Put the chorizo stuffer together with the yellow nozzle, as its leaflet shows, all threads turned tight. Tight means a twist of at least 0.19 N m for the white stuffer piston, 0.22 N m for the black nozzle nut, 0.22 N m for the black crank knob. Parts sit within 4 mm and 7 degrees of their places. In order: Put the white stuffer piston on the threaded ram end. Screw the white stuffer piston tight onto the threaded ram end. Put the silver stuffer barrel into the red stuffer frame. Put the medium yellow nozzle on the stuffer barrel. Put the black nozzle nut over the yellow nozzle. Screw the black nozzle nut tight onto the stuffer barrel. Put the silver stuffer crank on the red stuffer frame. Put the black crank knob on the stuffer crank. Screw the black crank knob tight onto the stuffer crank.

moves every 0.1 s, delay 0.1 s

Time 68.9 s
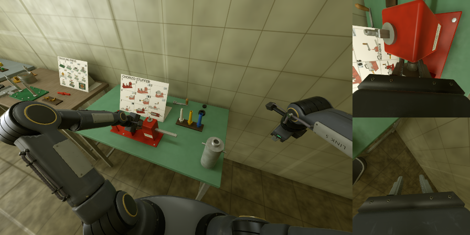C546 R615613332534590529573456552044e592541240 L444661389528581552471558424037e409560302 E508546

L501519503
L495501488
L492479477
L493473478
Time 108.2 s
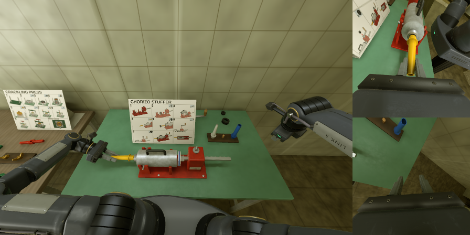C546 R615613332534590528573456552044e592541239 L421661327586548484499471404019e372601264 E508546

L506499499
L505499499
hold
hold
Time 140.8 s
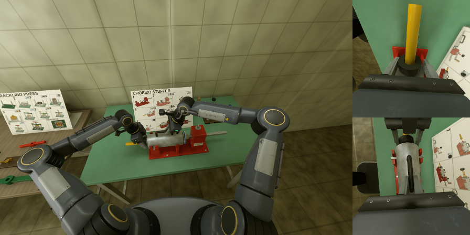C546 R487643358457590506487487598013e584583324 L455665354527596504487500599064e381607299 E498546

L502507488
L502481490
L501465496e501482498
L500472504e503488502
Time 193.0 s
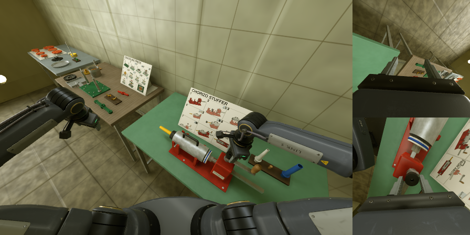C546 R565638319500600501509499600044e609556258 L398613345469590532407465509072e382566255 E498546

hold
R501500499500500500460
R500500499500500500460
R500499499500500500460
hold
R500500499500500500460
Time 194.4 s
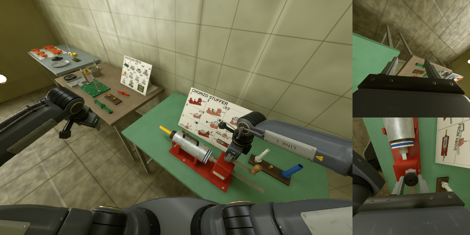C546 R565637319501600500572500570036e597546255 L398613345470590532407465509072e383566255 E498546

R500500499501556500500e497498500
R501499499500556500500e498498500
R501499499500556500500e501501501
R501499500500551500500e504503501
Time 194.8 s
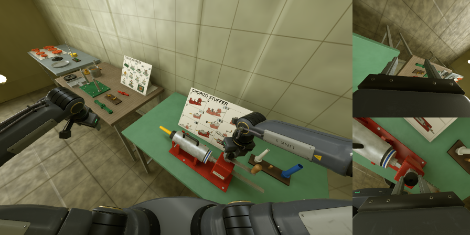C546 R564638319500600500600500496036e595545255 L398613345470590532407465509072e382567255 E498546

R502500500500533499500e502502501
R502500499500514499500
hold
hold
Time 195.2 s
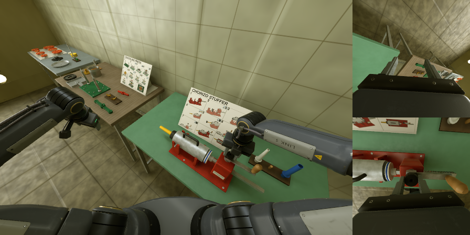C546 R564637319500600500587500450035e597546256 L398613345470590532407465509072e383566255 E498546

R502500499500501500513
hold
hold
hold
R500497499
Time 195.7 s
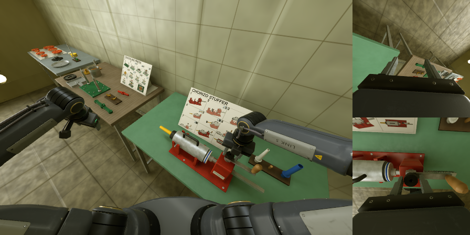C546 R565637319500600500586500450048e597546256 L398613345470590532407465509072e382566255 E498546

R500484499
R500470498500498500500
R500460496502490499500
R499456493504481498500
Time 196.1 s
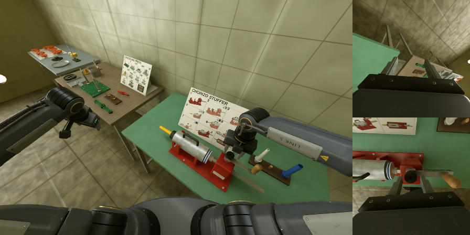C546 R565631319500600500587500450048e599548253 L398613345470590532407465509072e383566255 E498546

R499461489505469497500e532527493
R498470485506461496500e531529497
R497479485506461495500e526527501
R498485487505465495500e520524503
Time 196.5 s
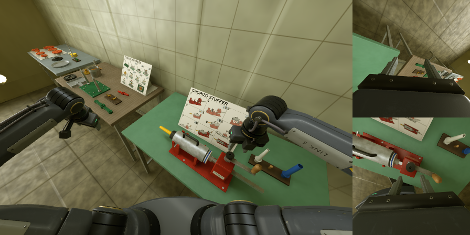C546 R564615315503600508599498489048e612559250 L398613345470590532407465509072e382566255 E498546

R498489490504471495500e515518505
R499493492503478496500e510513505
R499497496502488498500
R500499498
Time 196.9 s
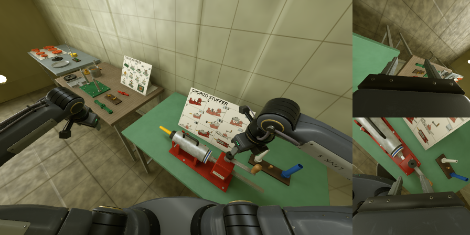C546 R563610311504599517594491532048e619567252 L398613345470590532407465509072e382566255 E498546

hold
hold
hold
hold
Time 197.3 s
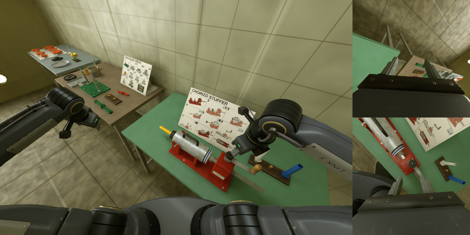C546 R563610310504598517593490535048e620568252 L398613345470590532407465509072e382566255 E498546

hold
hold
hold
hold
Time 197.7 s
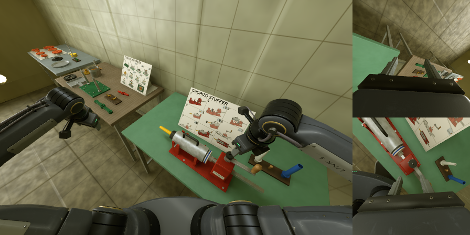C546 R563610310504598517593490535048e620568252 L398613345470590532407465509072e382566255 E498546

hold
hold
hold
hold
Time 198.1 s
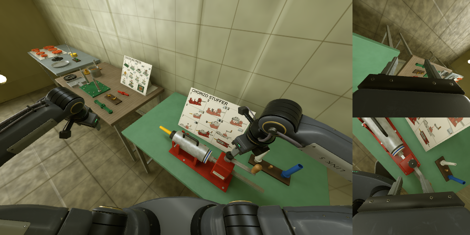C546 R563610310504598517593490535048e620568252 L398613345470590532407465509072e382566255 E498546

done
